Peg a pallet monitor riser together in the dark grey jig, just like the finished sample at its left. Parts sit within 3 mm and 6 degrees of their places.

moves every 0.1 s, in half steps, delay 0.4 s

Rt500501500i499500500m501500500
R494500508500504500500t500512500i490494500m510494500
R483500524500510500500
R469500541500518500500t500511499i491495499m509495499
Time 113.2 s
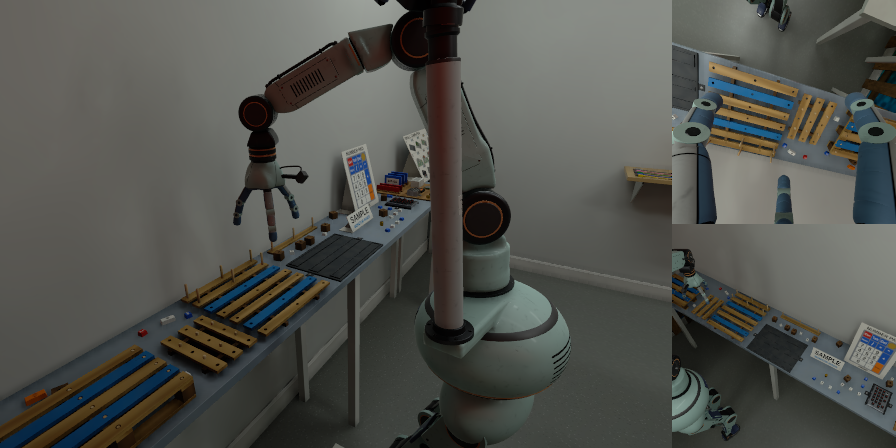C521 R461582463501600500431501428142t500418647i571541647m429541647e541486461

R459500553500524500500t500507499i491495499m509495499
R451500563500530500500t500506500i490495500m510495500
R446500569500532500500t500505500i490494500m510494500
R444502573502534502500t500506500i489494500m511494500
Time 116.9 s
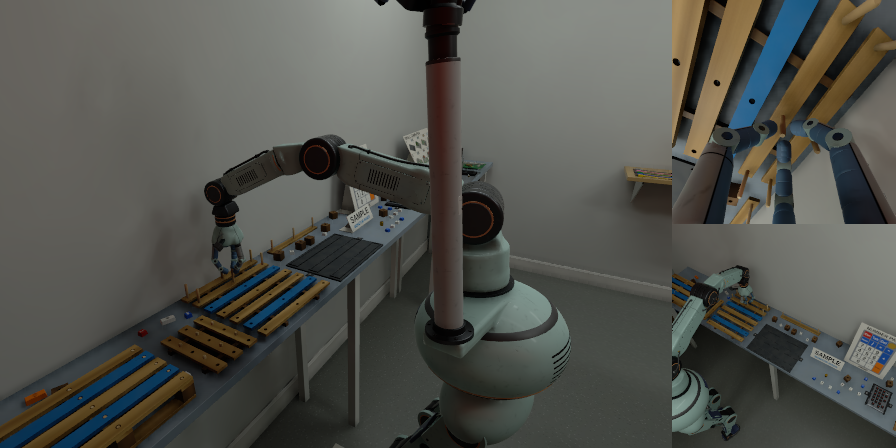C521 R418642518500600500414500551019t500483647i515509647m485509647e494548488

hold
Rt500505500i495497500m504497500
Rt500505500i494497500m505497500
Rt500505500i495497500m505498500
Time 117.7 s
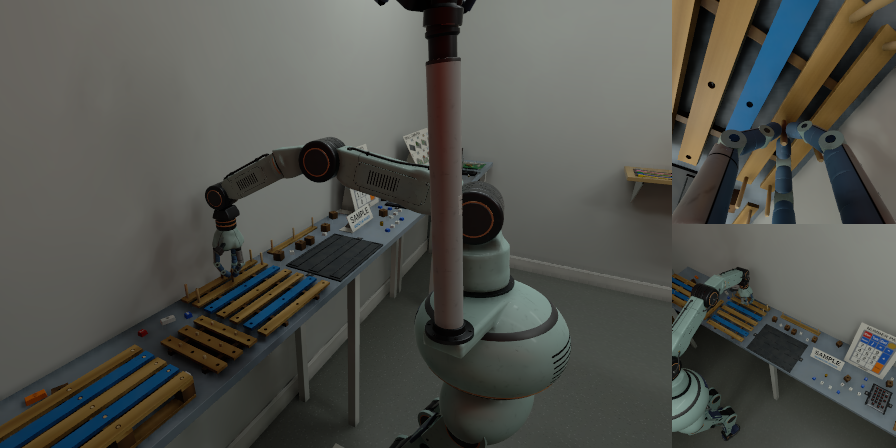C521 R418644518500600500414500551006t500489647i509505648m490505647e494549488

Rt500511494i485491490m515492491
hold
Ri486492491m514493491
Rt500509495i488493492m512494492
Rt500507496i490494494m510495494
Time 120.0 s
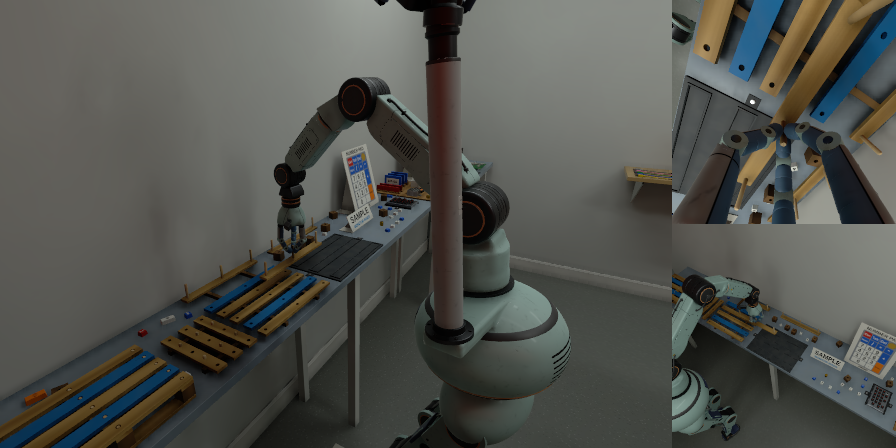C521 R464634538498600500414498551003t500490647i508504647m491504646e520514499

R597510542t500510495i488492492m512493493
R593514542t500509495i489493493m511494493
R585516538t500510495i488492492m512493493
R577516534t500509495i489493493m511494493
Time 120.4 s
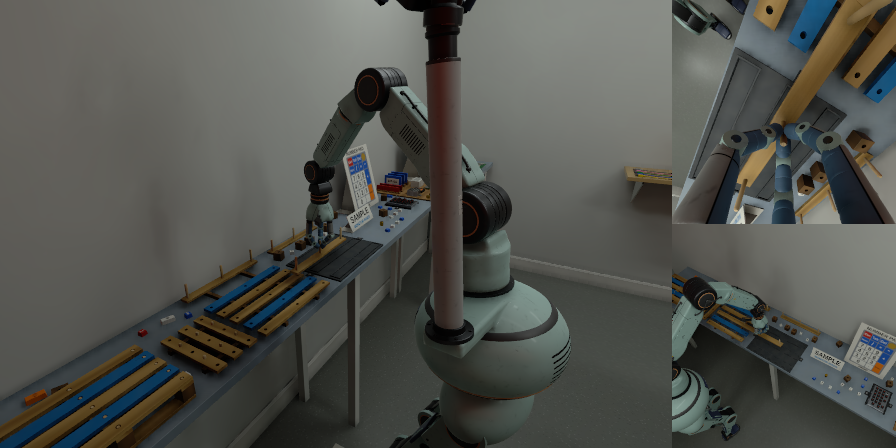C521 R488635549498600500414499551003t500490646i508504647m491504646e530509504

R555512525t500508496i490494494m510494494
R538510517m509495495
R518506506
hold
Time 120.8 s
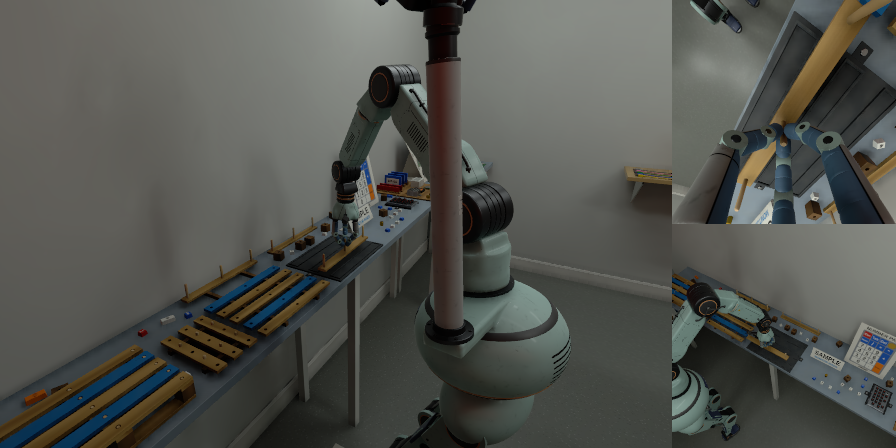C521 R509638558498600499414499551003t500490646i508504647m491504646e539509510

R500498500
hold
hold
R498502500
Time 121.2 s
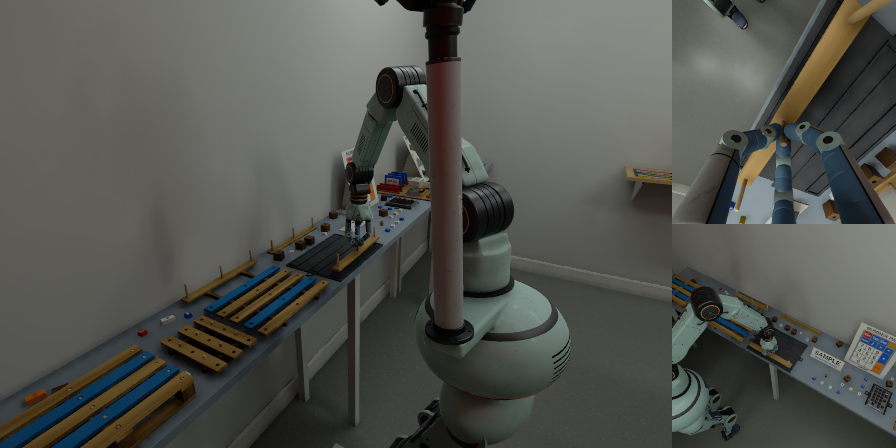C521 R518640562498600499414499551003t500490646i508504647m491504646e543509513

R498510496
R498518494498500500500
R498518496
R498512500
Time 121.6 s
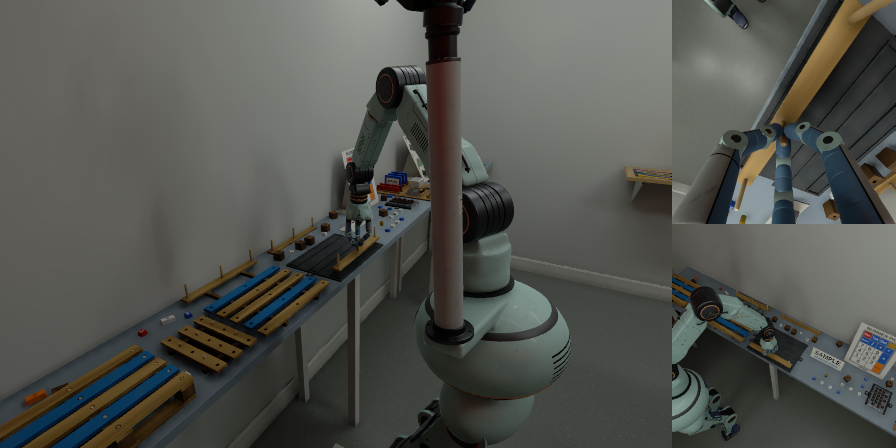C521 R518640562499600500414499551003t500490646i508504647m491504646e543509513

R500508500
R500508500
R500510500
R500510500
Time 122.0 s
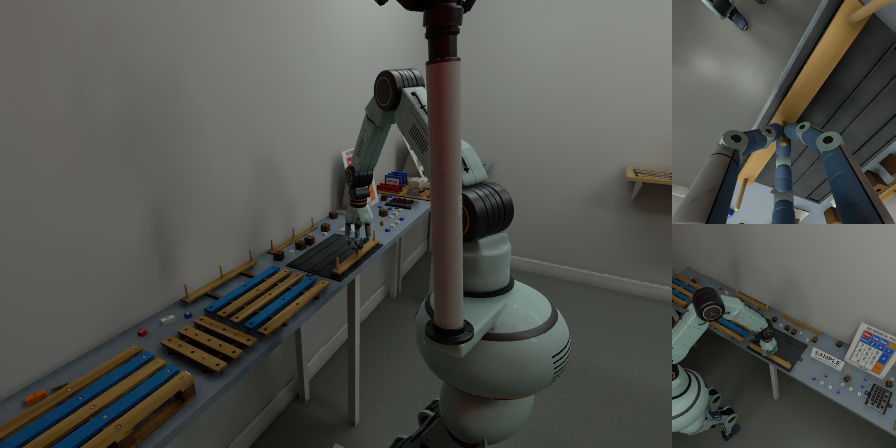C521 R518643561499600499414500551003t500490646i508504647m491504646e542511514

hold
hold
hold
R500502500t500506497i493495496m507496496
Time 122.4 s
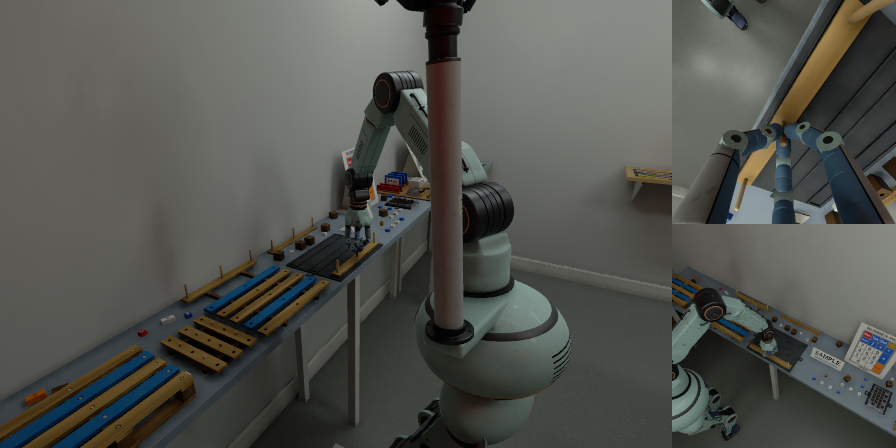C521 R518645561499600499414500551003t500490646i508504647m491504646e541512515

Rt500502499i498498499m503498499
R500500500t500499500i501501500m499501500
Rt500497500i503502500m497502500
Rt500496500i504502500m496502500
hold
Ri503502500m498501500
hold
Rm500501500
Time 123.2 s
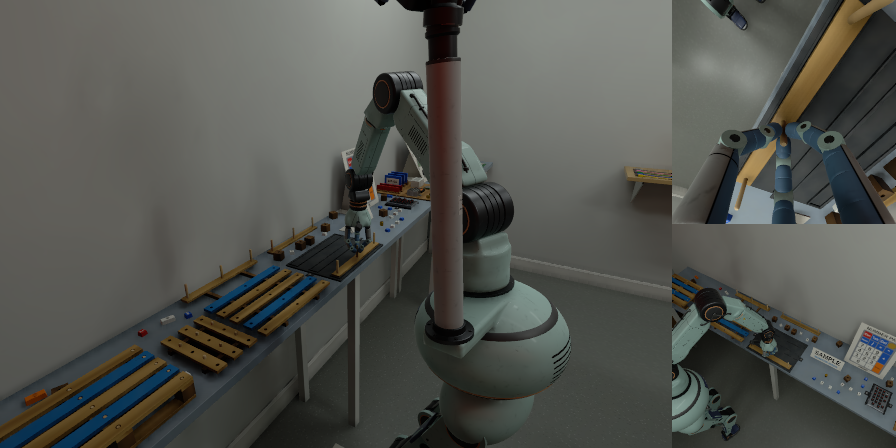C521 R518646561499600499414499551007t500488647i509506647m490505647e541513515

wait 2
R500498500
R500494500t500497500i502501500m498501500
R500480498
R492466496m498501500
R462460487500500502500
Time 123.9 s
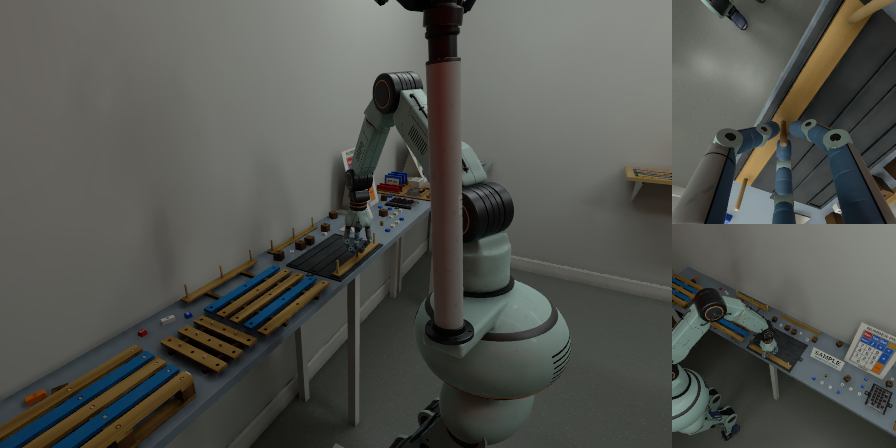C521 R518646561499600499414499551014t500485647i513508647m487507647e541513515

R431464476502500504500
R413470470502500504500
R405472468502500504500
R401476468502500506500
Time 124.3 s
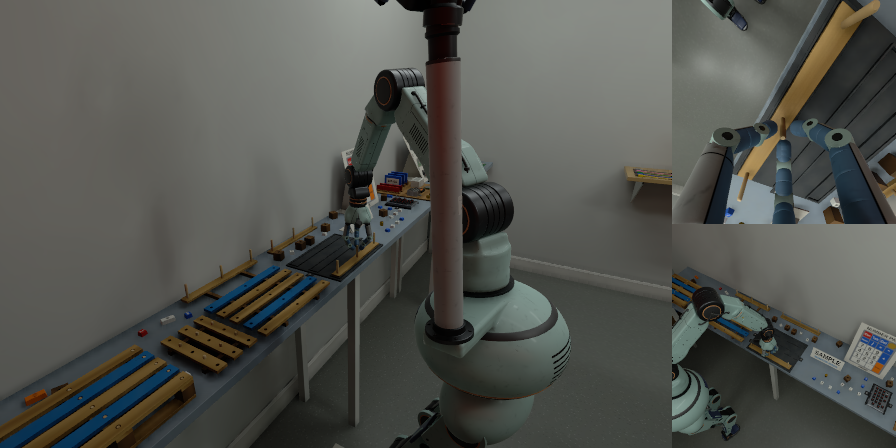C521 R517643561499600499414499551018t500483647i515509647m486508647e542510513

R401484468502500506500
R401492466502500504500
R401496466504500504500
R401498466504500506500
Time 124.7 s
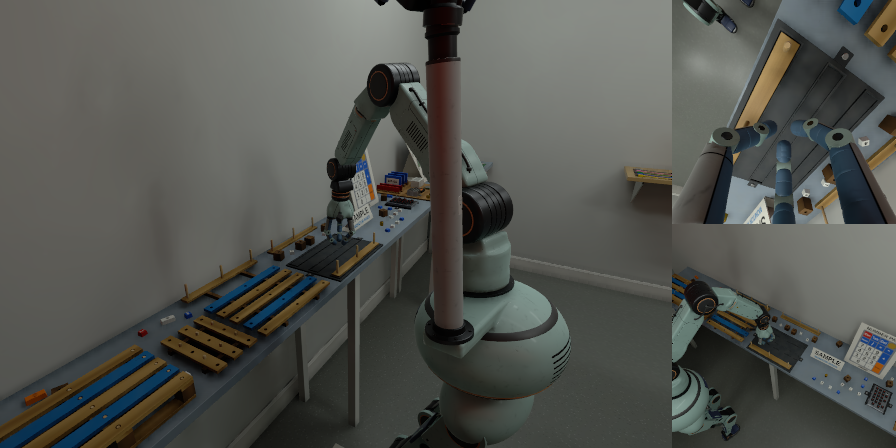C521 R499634555496600501414496551019t500482647i515509647m485509647e536507506

R401500466502500506500
R401500466502500506500
R399500466502500506500
R401500468504500506500
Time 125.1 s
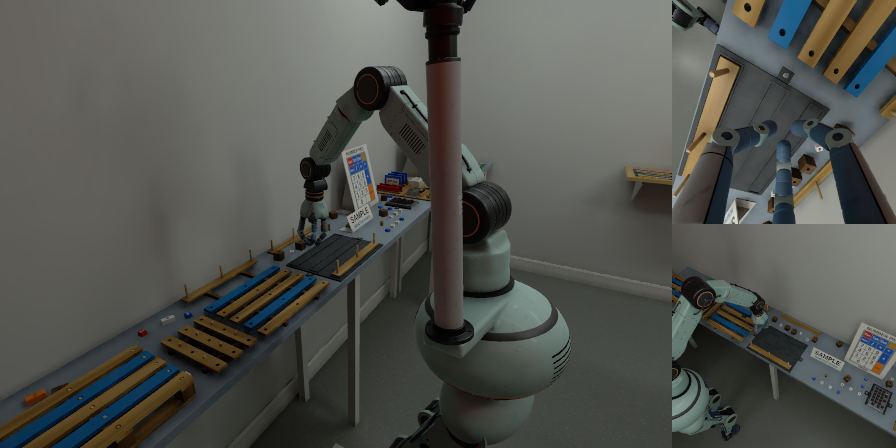C521 R477632548493600503414493551019t500482647i515509647m485509647e527510501

R403502468504500506500
R401504466
R403504466502500506500
R401506466504500506500
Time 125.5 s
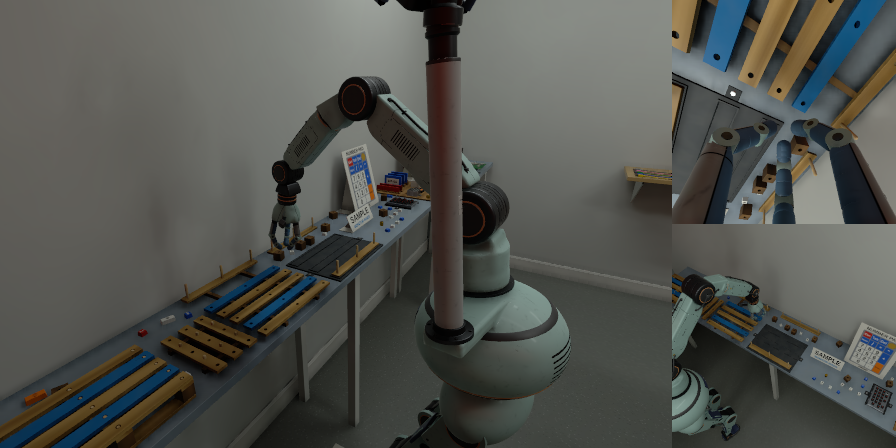C521 R458632541490599505415489551019t500482647i515509647m485509647e517516497

R403510468504500506500
R411512470504500506500
R421512472
R440508479502500504500
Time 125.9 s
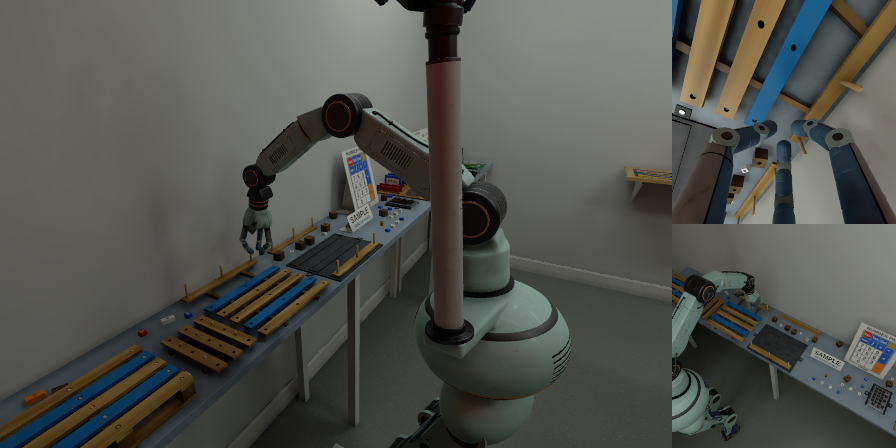C521 R433633533487599507415485551019t500482647i515509647m485509647e507525493

R460506487
R482502494
R494502498
hold
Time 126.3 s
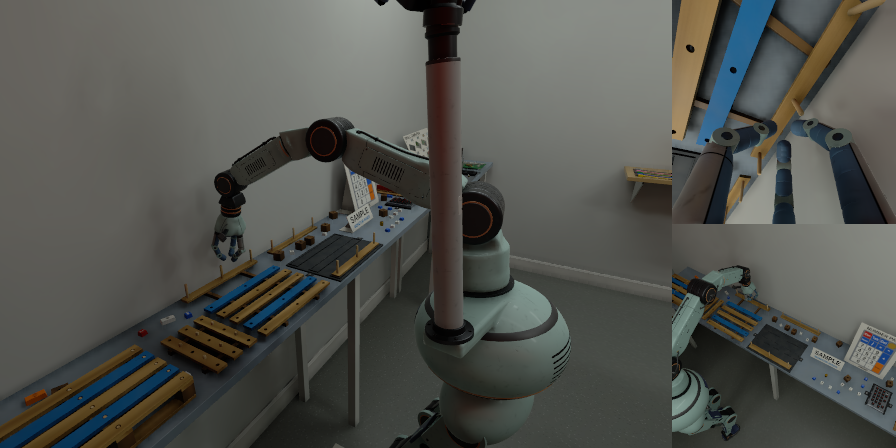C521 R413635526484598509416482551019t500482647i515509647m485509647e497539489

hold
R500518502
R500538502
R498542502
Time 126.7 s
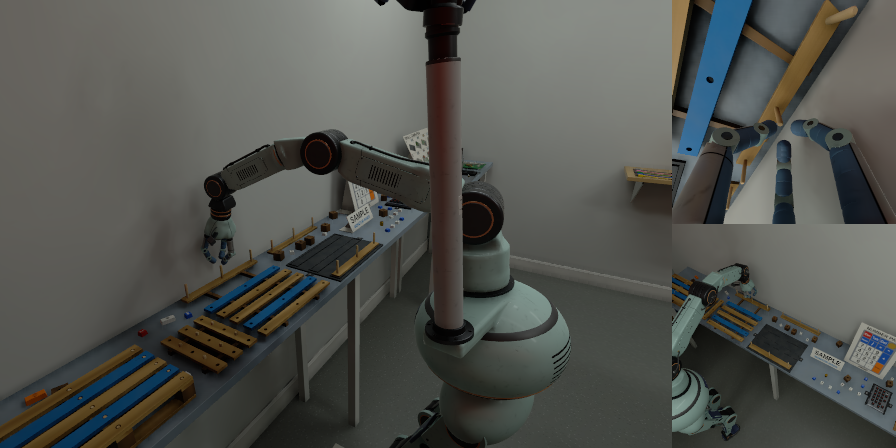C521 R408636524483598510416480551019t500482647i515509647m485509647e495545488

R498534500
R500520500
hold
hold
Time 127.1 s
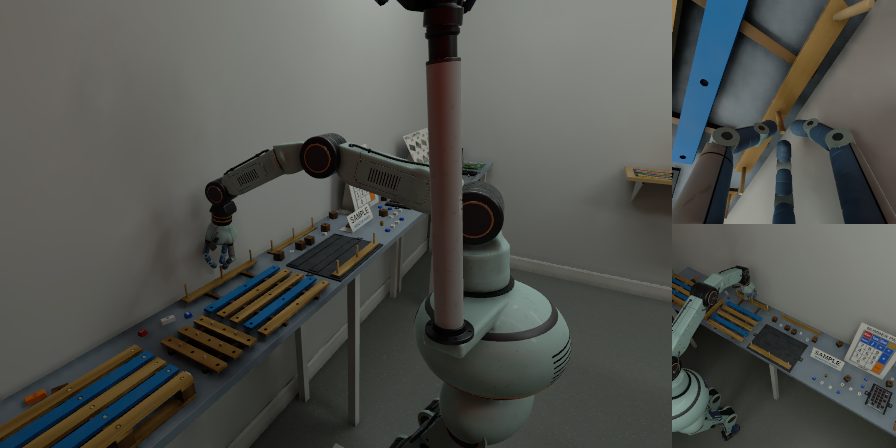C521 R408641524483598510416480551019t500482647i515509647m485509647e494547488

Rt500505500i495497500m505497500
hold
Rt500505500i494497499
Rt500505500i494497499m505497500
Rt500505500i495497500m505497500
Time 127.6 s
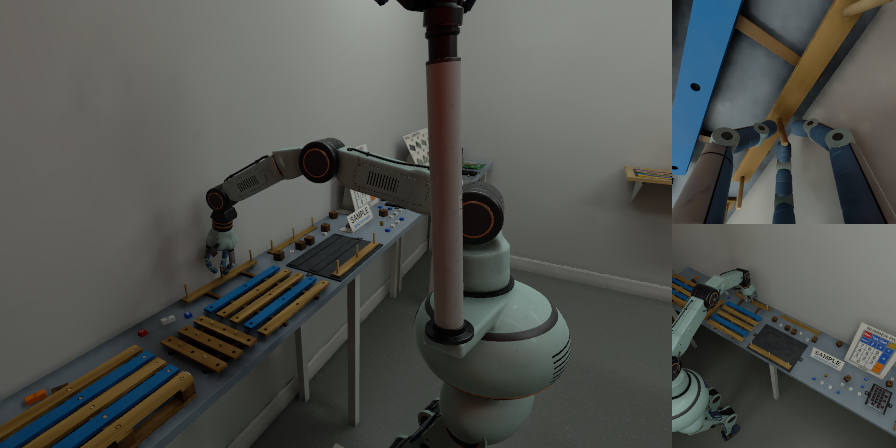C521 R408644524483598510416480551019t500482647i515509647m485509647e493550489

Rt500501500i500499500m505497500
Rt500503498i496497497m504498497
Rt500507496i491494494m508495494
Rt500509495i488493493m509495493
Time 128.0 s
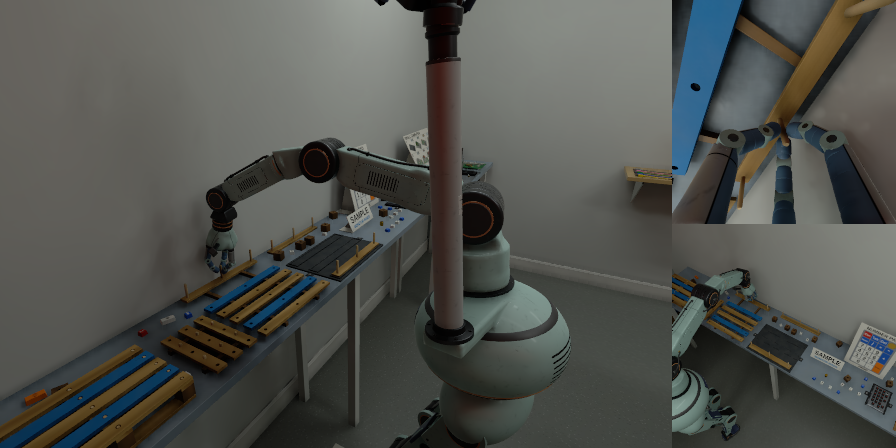C521 R408644524483598510416480551007t500488647i510506647m490506647e493550489

Ri489494494
Ri490494494
hold
hold
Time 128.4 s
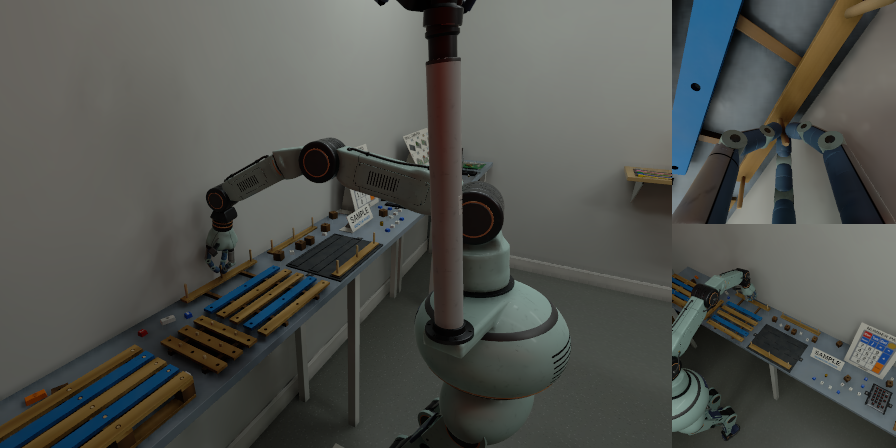C521 R408645524483598510416480551004t500489647i509505647m492504647e493550489

R502480502
R510460504
R536454519
R563462533
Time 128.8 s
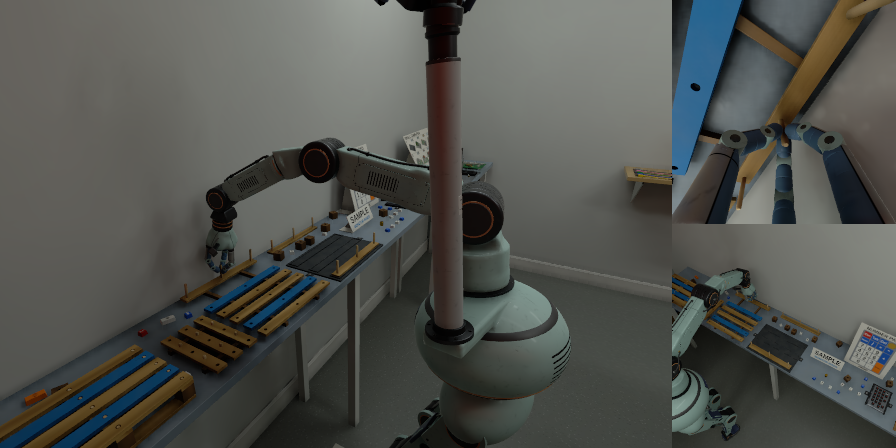C521 R408645524483598510416480551003t500490646i508505647m492504646e493550489

R583474544
R591490546498500498500t500509496i489492493m510494494
R593496548t500508496i491493494m508495495
R593498548t500509495i489492493m509494494
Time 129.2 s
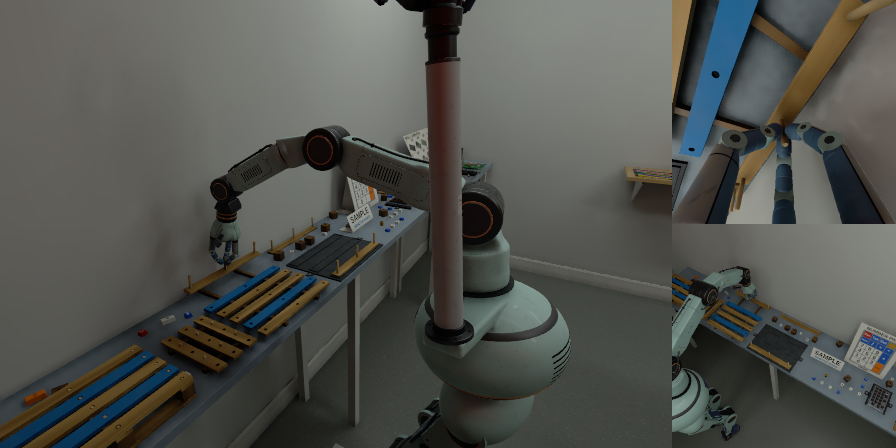C521 R413637527483598510416480550003t500490646i508505646m493504646e496542489

R595500548t500509496i490493494m509495495
R593500548500500496500
R593500550t500508496i491493494m508495496
R591500548498500498500t500509495i489492493m509494494
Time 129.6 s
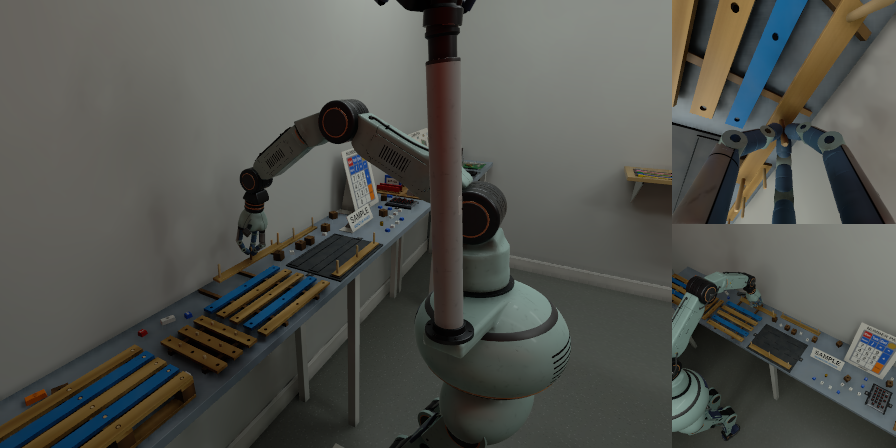C521 R433634538483598509416480551003t500489646i508505646m492504646e506527495

R591500548498500498500t500508496i491493494m508495495
R593502548i490493494m509495495
R593506548500500496500i491493494m508495496
R591508548
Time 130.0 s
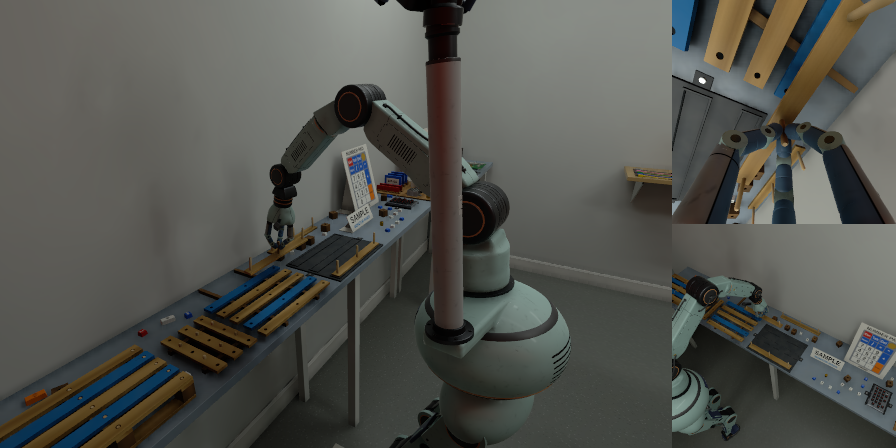C521 R451635547484598509416481551003t500490647i508505646m492504646e516519500

R591512548498500498500
R591514546
R585516544500500498500
R573516538
